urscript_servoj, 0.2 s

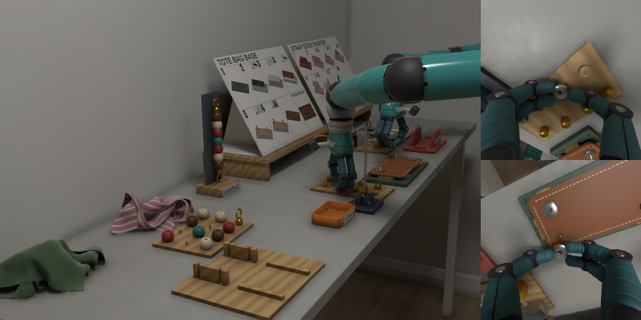R joints 72 60 -55 111 80 -94 2, 443 -195 55, -1 0 -100, 47 88 0, 15, tips 0 -18 130, 12 14 131, -12 14 131. L joints 95 39 -84 78 -90 76 0, 541 86 15, 0 -1 -100, 52 -85 0, 16, tips 0 18 130, 12 -15 131, -12 -15 131. Torso joints 455. Base. Camera 273 1489 484, 34 -90 -27, -94 -35 -3
servoj([1.2568, 1.0463, -0.9551, 1.9352, 1.3933, -1.6366, 0.0358]) # right
rq_move(225) # right
set_thumb([0.000, -0.018, 0.130]) # right
set_index([0.012, 0.014, 0.131]) # right
set_middle([-0.012, 0.014, 0.131]) # right
servoj([1.6614, 0.6894, -1.4727, 1.3610, -1.5713, 1.3213, 0.0037]) # left
rq_move(222) # left
set_thumb([0.000, 0.018, 0.130]) # left
set_index([0.012, -0.015, 0.131]) # left
set_middle([-0.012, -0.015, 0.131]) # left
set_torso([0.455])
set_base([0.000, 0.000, 0.0000])

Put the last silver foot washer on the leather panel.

rq_move(255) # right
set_thumb([0.000, -0.014, 0.128]) # right
set_index([0.012, 0.010, 0.129]) # right
set_middle([-0.012, 0.011, 0.130]) # right
rq_move(237) # left
set_thumb([0.000, 0.015, 0.130]) # left
set_index([0.012, -0.010, 0.131]) # left
set_middle([-0.012, -0.010, 0.131]) # left
